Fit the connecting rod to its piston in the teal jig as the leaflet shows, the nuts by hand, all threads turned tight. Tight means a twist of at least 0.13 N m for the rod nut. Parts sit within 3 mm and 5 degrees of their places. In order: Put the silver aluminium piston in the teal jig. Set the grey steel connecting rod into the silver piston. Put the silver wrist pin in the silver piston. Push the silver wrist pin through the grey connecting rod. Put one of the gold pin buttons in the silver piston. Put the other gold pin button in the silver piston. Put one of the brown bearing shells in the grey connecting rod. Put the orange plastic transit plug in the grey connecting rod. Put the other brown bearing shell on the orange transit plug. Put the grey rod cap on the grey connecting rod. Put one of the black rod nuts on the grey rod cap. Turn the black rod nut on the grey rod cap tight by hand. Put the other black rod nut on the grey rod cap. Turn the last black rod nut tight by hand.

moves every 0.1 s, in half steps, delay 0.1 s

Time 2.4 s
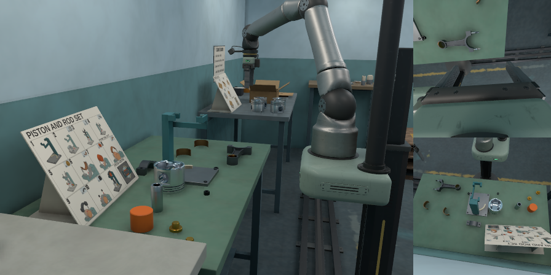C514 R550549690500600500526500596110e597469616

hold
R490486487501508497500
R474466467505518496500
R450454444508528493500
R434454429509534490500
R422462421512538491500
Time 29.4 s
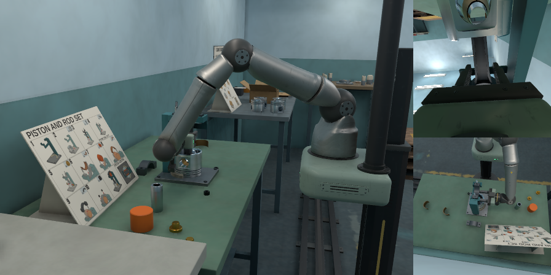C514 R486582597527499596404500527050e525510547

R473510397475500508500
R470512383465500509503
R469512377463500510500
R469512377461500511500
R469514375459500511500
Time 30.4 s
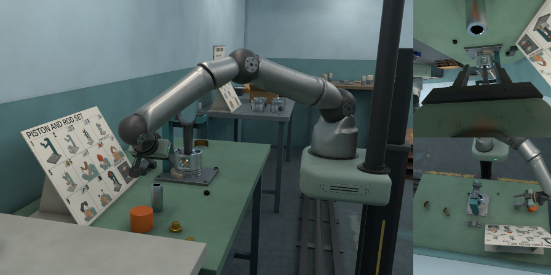C514 R469591530521562575404500527057e527517531

R477548419471500509500
R485540450481500505500
R494520479
hold
hold
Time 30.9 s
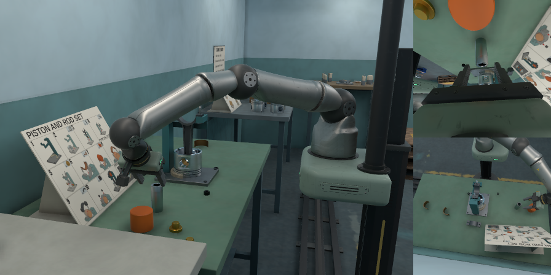C514 R465599515518576562404500527057e526528526

hold
hold
hold
R499502498
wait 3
R506516515498500501500
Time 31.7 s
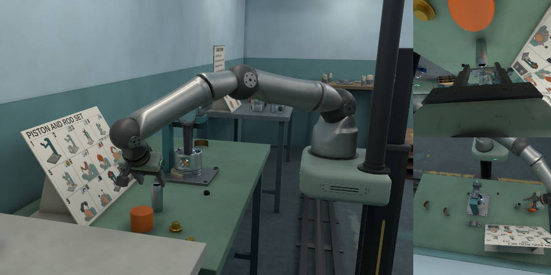C514 R464599514517576562404500526057e526528526

R510530531e494476528
R509532533e492484529
R508532525
R506520515
hold
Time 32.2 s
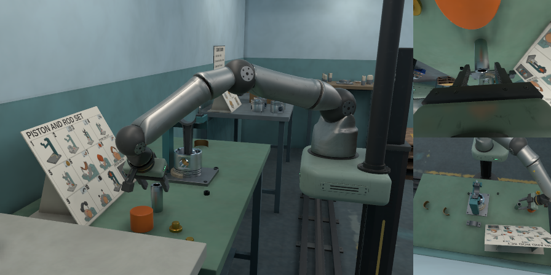C514 R466606521517577562404500526057e525524531

hold
R499500498501498502460
R499500498501498502460
R500500500500500500460
R500500500499500498490
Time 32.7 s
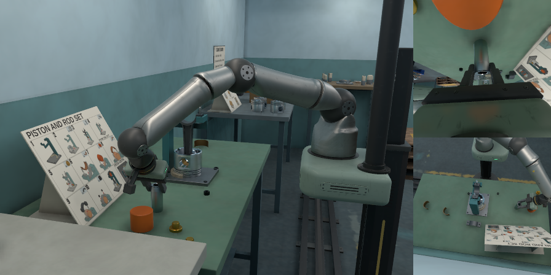C514 R467607521516577562403499526035e525524531

R500500500500500500490
R500500500500500500490
hold
hold
hold
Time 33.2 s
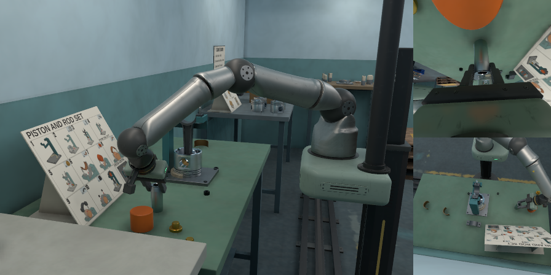C514 R467607521516577562403500526035e525524531

hold
R503474507504514511500
R505452518509532524500
R508456531514552542500
R510476543519568555500
R511488551523574560500
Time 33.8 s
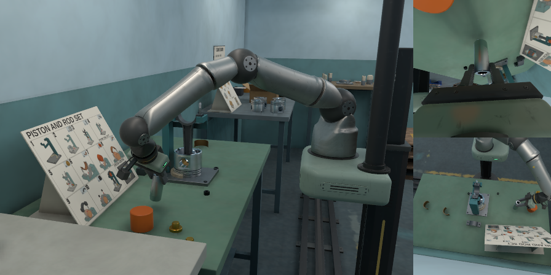C514 R468600527517576563419474552035e527517532

R512496553525574563500
R514504553524574566500
R513506551524574566500
R513508551524574566500
R511510551524572568500
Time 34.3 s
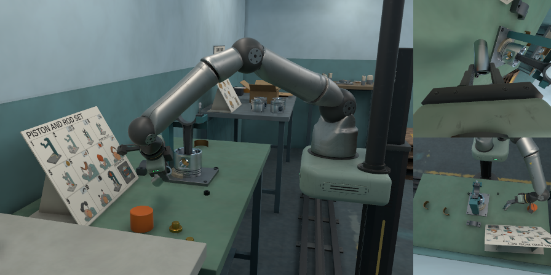C514 R472601542518572567499432573035e530510532

R513510549524572568500
R513512549524570568500
R513514549527570569500
R513512549527570569500
R511514549526568572500e506506483
